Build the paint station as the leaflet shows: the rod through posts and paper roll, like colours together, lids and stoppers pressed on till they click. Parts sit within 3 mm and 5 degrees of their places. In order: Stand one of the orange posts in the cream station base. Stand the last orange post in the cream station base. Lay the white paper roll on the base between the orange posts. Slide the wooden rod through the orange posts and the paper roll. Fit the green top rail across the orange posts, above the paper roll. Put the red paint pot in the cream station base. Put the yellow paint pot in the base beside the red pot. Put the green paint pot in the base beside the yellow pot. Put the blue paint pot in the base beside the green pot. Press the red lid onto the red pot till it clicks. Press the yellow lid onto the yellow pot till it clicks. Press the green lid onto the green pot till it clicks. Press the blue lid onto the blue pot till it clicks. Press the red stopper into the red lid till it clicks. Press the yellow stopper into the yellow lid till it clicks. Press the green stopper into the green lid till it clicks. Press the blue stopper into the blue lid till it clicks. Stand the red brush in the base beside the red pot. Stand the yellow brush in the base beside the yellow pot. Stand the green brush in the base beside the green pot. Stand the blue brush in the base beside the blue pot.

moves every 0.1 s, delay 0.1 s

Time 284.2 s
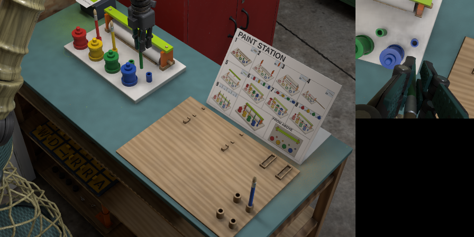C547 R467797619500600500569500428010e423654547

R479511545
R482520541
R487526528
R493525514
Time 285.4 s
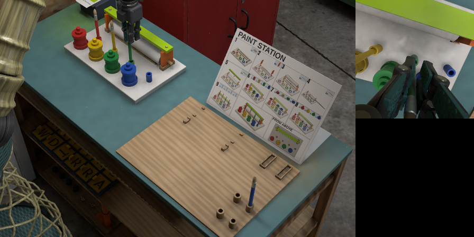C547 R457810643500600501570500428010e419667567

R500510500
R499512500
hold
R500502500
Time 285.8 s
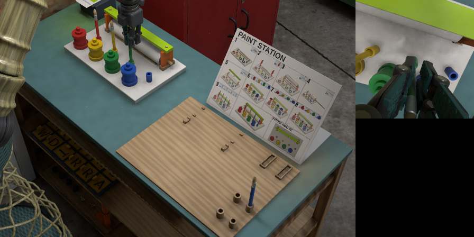C547 R457815643500600501570500428010e420670569

hold
hold
R500508500
R499515501
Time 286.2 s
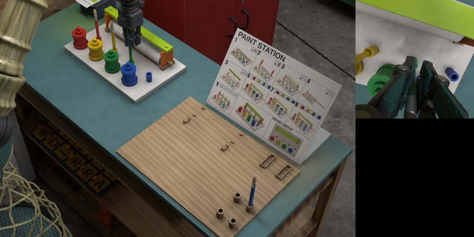C547 R457815643500600501570500428010e420670569

R499514501
R500507500500500501519
hold
R500500500500500500500
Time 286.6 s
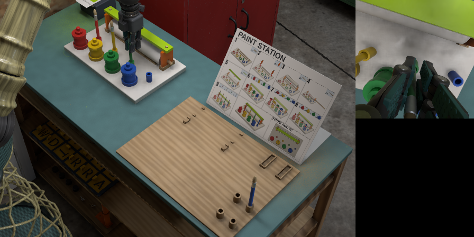C547 R457820643500600500570501428011e422673571

hold
R499500500
R500500499
hold
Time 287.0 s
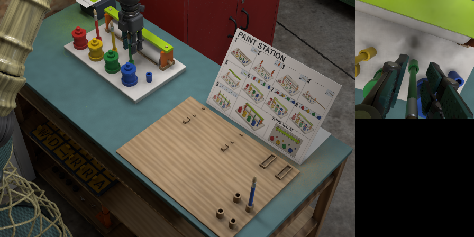C547 R457821643500600500570501428030e422673571

hold
hold
R500484500
R500468500
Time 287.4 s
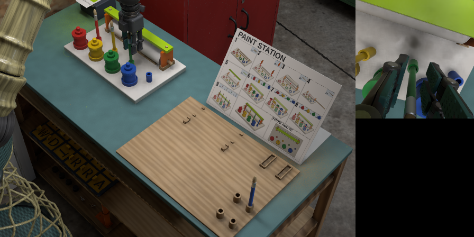C547 R457821643500600500570501428030e422673571

R499453499e493476478
R500449497
R507451490500502500500
R514460479500503500500
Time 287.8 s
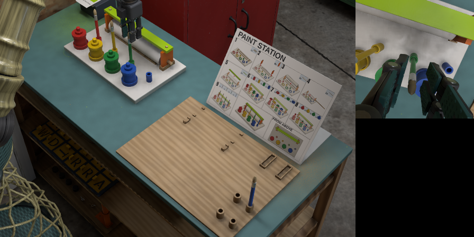C547 R457800642500600501569501428030e418661560

R521475466500505501500
R527490456499507501500
R530498453499507500500
R529501453499507500500
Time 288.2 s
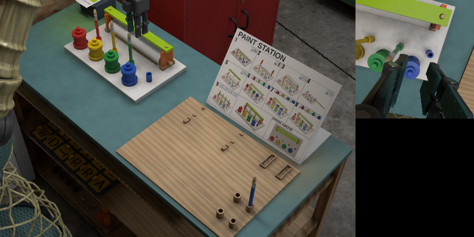C547 R465791629499600501564501423030e420655550

R529500453500507500500
R529501452500508500500
R530501451499508500500
R530501452499507499500
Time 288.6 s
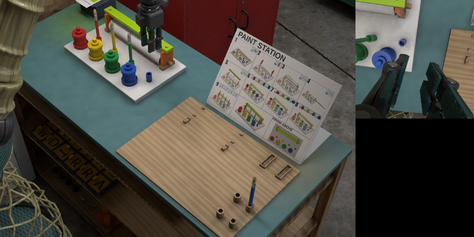C547 R478792608499600501555502417030e425651539

R529500453500507499500
R528501453500507500500
R529501453499507500500
R530501453499508500500
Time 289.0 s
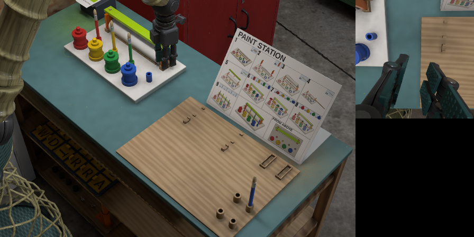C547 R492792585499600501545502411030e432649524

R529500454499508499500
R529500453499507499500
R529500453499507499500e514501473
R529501453500507500500e515502472
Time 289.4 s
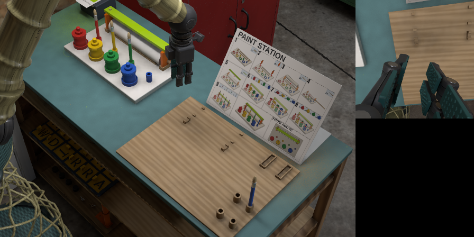C547 R503793567500600501536501407030e436649516

R529501453500507500500e513503476
R529501454499507499500e512503478
R529500454499507499500e512504477
R529500453500508500500
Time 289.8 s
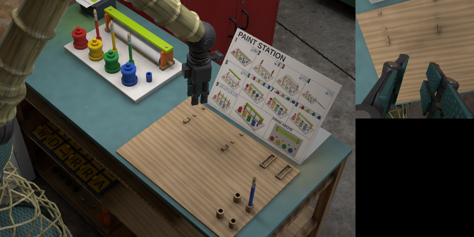C547 R517793544500600501524501403030e444650501

R530501453500508500500
R530501453499507499500
R529501454499507499500
R529500454499507499500
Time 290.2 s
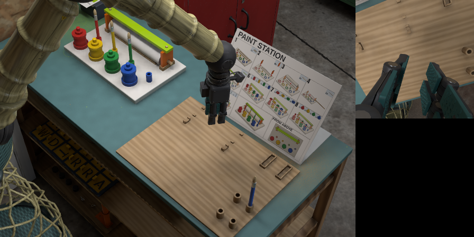C547 R530794523500600501513501401030e449653491

R529500453499507500500
R529501452499508500500
R530501453499508499500
R529500454500507499500e513513476
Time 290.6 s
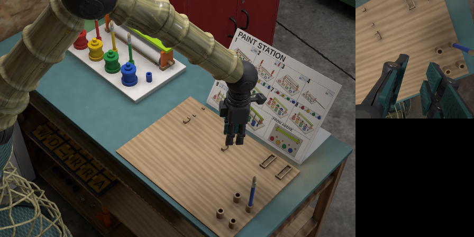C547 R541794505500600501504501400030e454657484

R528501454500507499500e514514475
R528503456499507499500e515515479
R522510467499505500500e515516487
R514514478500504500500
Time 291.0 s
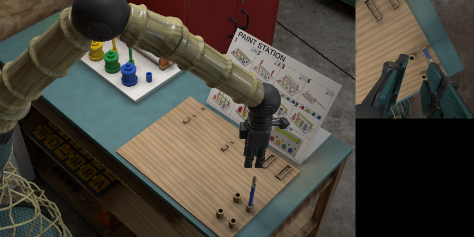C547 R555796483500600501492501400030e461665472

R506510489
hold
R498499501499500499500
hold
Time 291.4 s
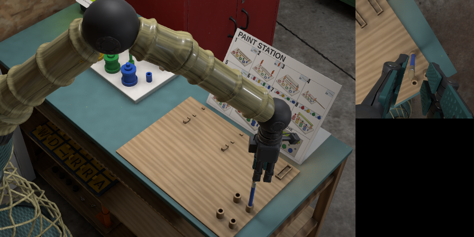C547 R557799478500600501489501401030e463667471

R499502501
R500513500
R501525501
R501534502
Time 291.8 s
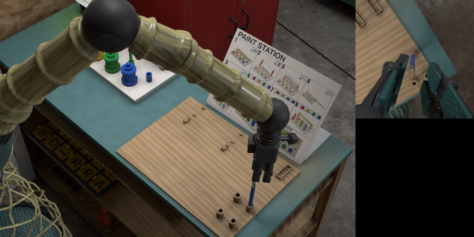C547 R557801478501600500489501401030e464668471

R500536502
R499536501
R499532500
R499524500
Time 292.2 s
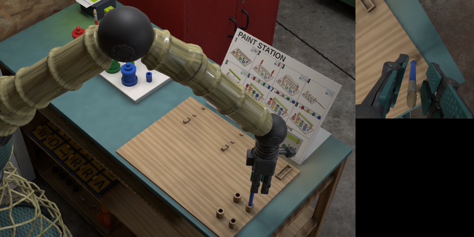C547 R558819479500600500489500401030e473677473

R499515501
R499506501500499499500
hold
hold
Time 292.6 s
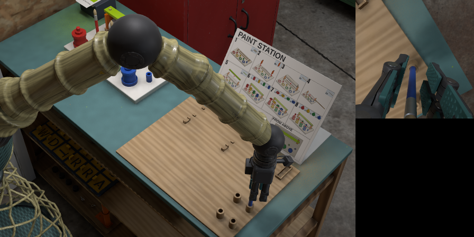C547 R558825479501600500490500401030e474680473

R500499500500500500470
hold
R499499501
hold
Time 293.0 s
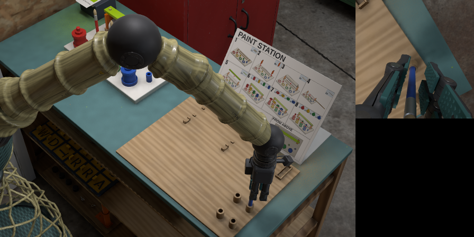C547 R558825479501600500490500400016e474680473

R499499500
hold
hold
R500499501
R499499500
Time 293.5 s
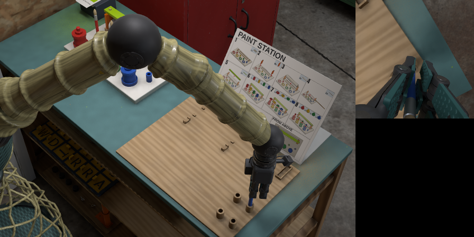C547 R558825479501600500490500400010e474680473

hold
hold
hold
R499499501
hold
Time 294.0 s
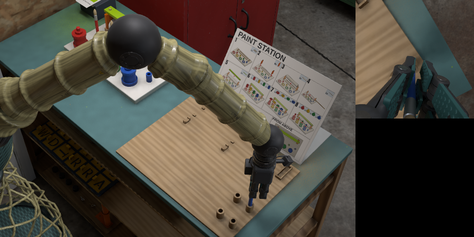C547 R558825479501600500490500400010e474679473

hold
R499484500
R498471503
R490468517
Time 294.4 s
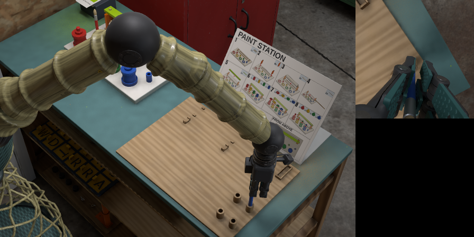C547 R558821479501600500490501401010e473678473

R481475532499500500500
R475484542e484479525
R472492546e487484525
R472496546
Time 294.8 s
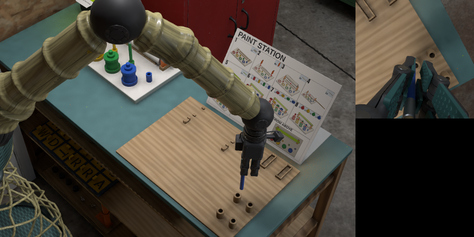C547 R548811496502600499490500400010e465667483

R473498545
R473498546
R472496547
R472495548
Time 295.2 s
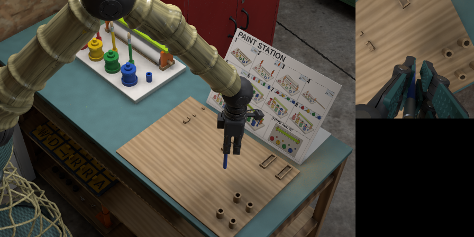C547 R538811513501600500490500400010e461663493

R472496548
R472497547
R472497546
R473497546
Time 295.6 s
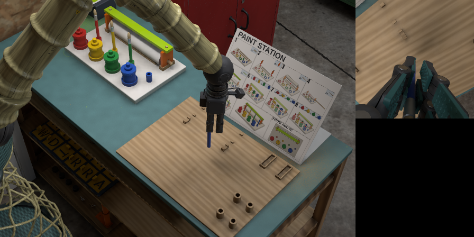C547 R526809533501600499490500400010e454659508

R473497546
R473496547
R472496547e482496526
R472497546e483497525
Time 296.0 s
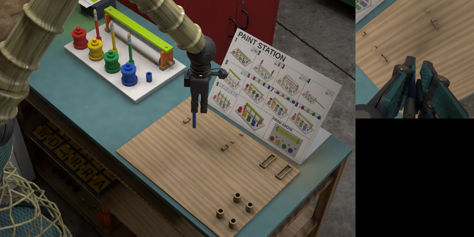C547 R515808553501600500490500400010e446657521

R473497546e482498526
R474497546e481499527
R473497546e480500526
R473496546e480500526
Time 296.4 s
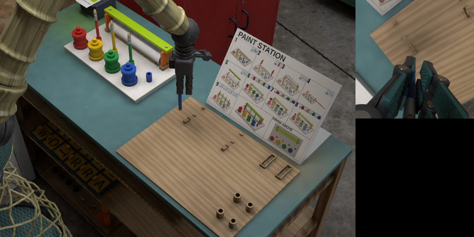C547 R502807576501600500490500400010e436656537

R472496547e479501526
R473497546e479502526
R473498546e479504525
R473497546e480504524
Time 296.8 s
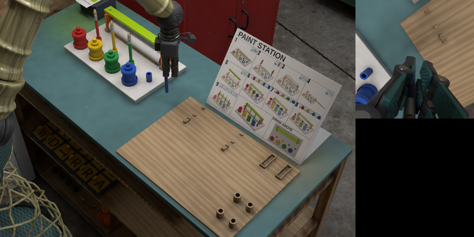C547 R491806594501600500490500400010e428657546

R473497546e479505525
R473498547e479506525
R474501544e482508523
R480507534e489510519
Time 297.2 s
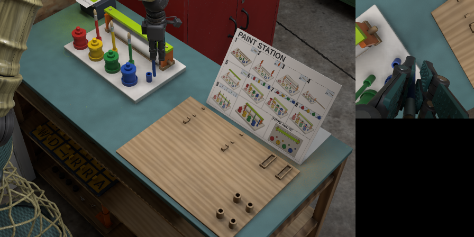C547 R480805614501600500490500400010e419659558

R487512522e496510515
R494509511e500506508
R498504503e501502502
Re501500499
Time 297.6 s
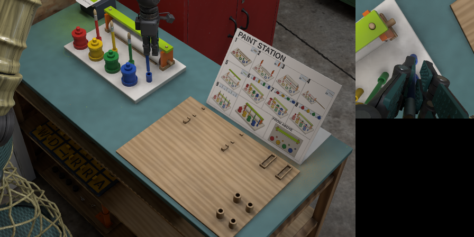C547 R475808622501600500490500400010e416663565

hold
hold
hold
R501500499
R502500499
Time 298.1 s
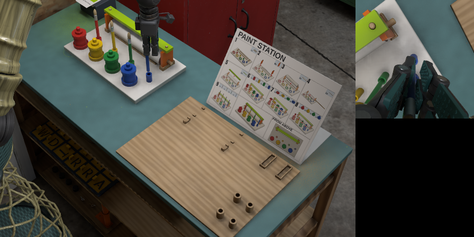C547 R475808622501600500490500400010e416663565

hold
hold
hold
R500504499501500500500
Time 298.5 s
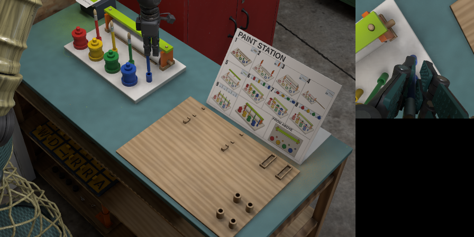C547 R476809622501600500490500400010e416663564

R500509498502500500500
R500511499
R500509500
R499510500
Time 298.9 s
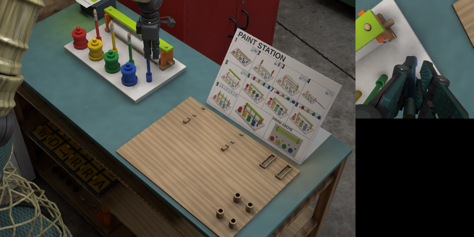C547 R476812622501600502490502401010e419665565

R499511500
R500508500
hold
hold
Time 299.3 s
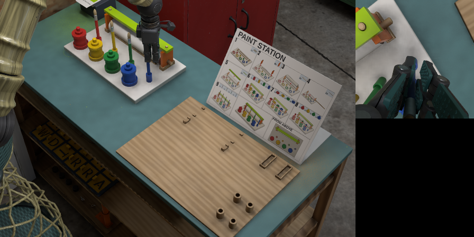C547 R476816622501600502490502401010e420667566

hold
R500508500
R500515500
R500514500
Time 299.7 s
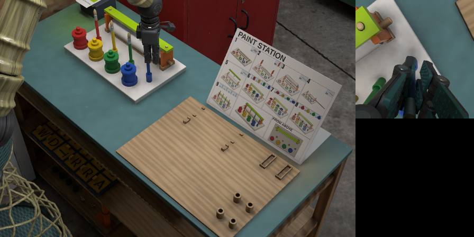C547 R476819622501600502490502401010e421668567

R500507500500500500519
hold
hold
hold
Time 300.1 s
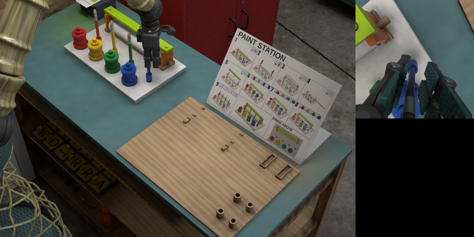C547 R476821622501600502490502401029e422669568

hold
hold
hold
hold
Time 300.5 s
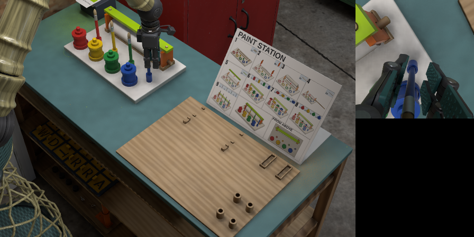C547 R476821622501600502490502401030e422669568

R499500500
hold
hold
hold
R500487500
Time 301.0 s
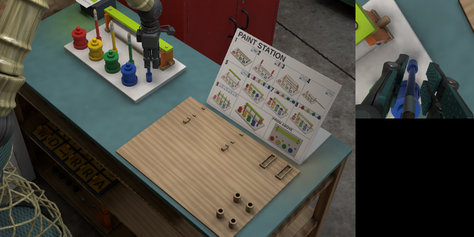C547 R476821622501600502490502401030e422669568

R500474500
R499461500
R499456500
R500452500
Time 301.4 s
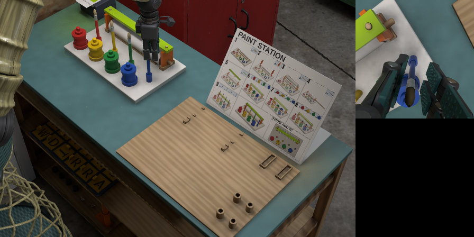C547 R475808622501600502490502401030e418664564

R503454497
R513464487
R524476475
R531488469
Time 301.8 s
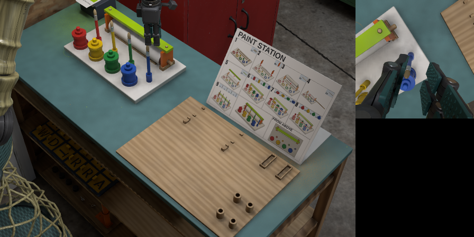C547 R479791618501600502490502401030e412655556

R532495468
R526497474
R519497481
R510499490
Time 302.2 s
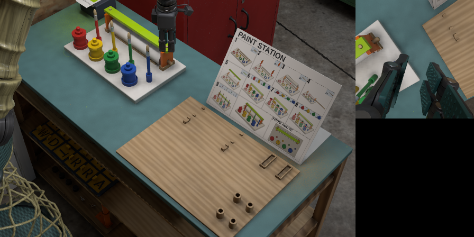C547 R491788605500600502490502401030e419653547

R504500496
R500500499
hold
hold
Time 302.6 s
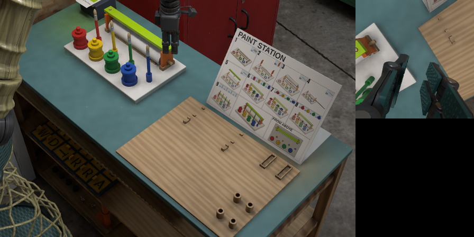C547 R493788603501600502490502401030e421653545

hold
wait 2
R499500501
hold
hold
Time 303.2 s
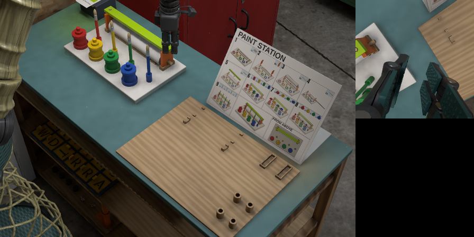C547 R493788604501600502490502401030e421653546

hold
hold
hold
hold
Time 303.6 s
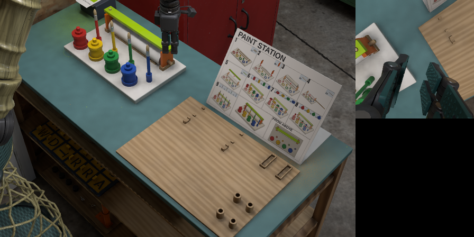C547 R493788604501600502490502401030e421653546

hold
hold
hold
hold
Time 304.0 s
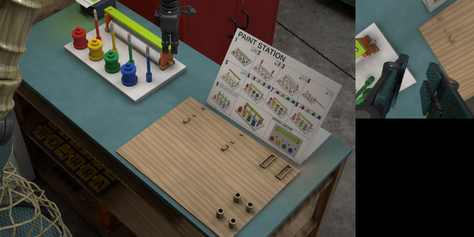C547 R493788604501600502490502401030e421653546

done
